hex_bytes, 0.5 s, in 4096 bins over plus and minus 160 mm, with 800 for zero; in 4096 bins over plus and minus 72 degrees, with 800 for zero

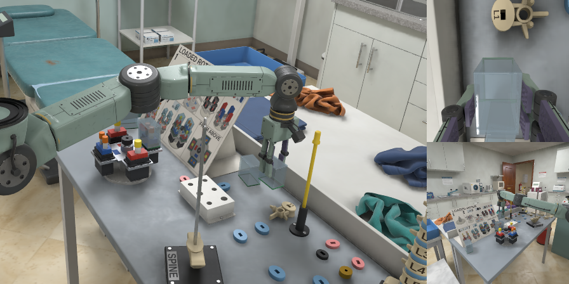R 222 690 1154, 1 100 0, -84 0 -55, 40. Base. Camera 788, 4 48 88, 100 -8 0

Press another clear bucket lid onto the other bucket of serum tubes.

62AA60344800800800C12800800800
